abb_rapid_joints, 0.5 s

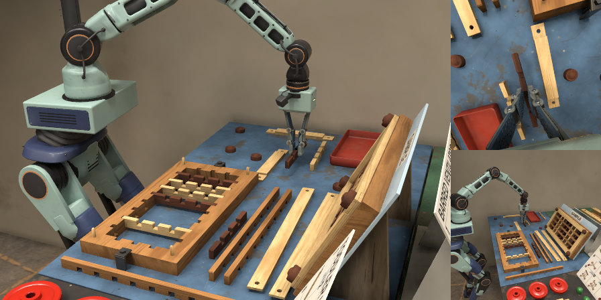R joints -26 57 -20 77 22 49 97, 608 149 52, 0 0 -100, -99 11 0, 11. Torso joints 356. Base. Camera 871 -1296 658, -29 88 -38, 95 30 -3
MoveAbsJ [-26.3,57.5,-19.6,77.1,22.2,49.2,96.6], vmax, fine, tool0;
g_MoveTo 11.1;
Set_torso [356.2];
Set_base [0.0,0.0,0.0];

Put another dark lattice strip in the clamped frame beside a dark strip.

MoveAbsJ [-21.0,46.1,-17.3,90.6,17.8,46.1,77.7], vmax, fine, tool0;
g_MoveTo 0.0;
